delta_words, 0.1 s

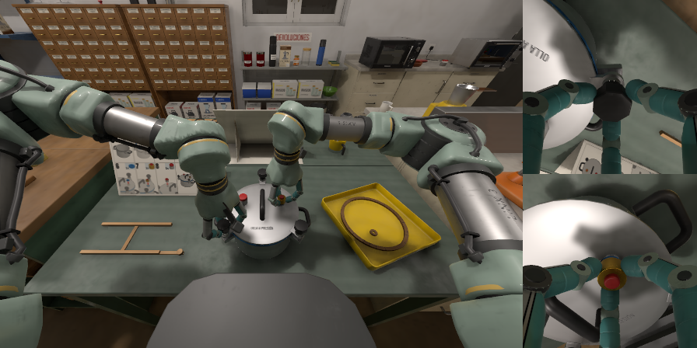R 59 408 338, -1 100 -1, 36 -1 -93, 20, tips 0 -17 145, 17 10 145, -15 9 146. L -96 401 243, 0 100 1, -42 1 -91, 30, tips 0 25 145, 17 -12 145, -21 -10 146. Base. Head 0 42. Camera 565, 0 68 74, 100 0 0

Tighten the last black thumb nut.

R right 0 tipaway 0 open 4t500497500i501501500m498501500 L near 1 tipaway 0 open 4t500503500i503499500m498498500 B500500500 E500500
